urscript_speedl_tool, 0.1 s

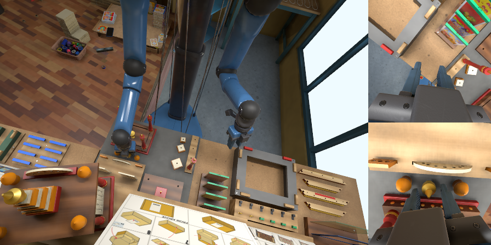R -176 999 306, 0 100 0, -100 0 -4, 43. L 331 771 296, 8 97 -24, -95 0 -30, 35. Base. Camera 1822, 11 89 45, 99 -13 0

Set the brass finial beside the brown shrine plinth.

speedl(in_tool([0.004, -0.001, 0.006, 0.00, 0.00, 0.00]), a=5) # right
rq_move(139) # right
speedl(in_tool([0.000, 0.000, 0.000, 0.00, 0.00, 0.00]), a=5) # left
rq_move(161) # left
set_base([0.000, 0.000, 0.00])
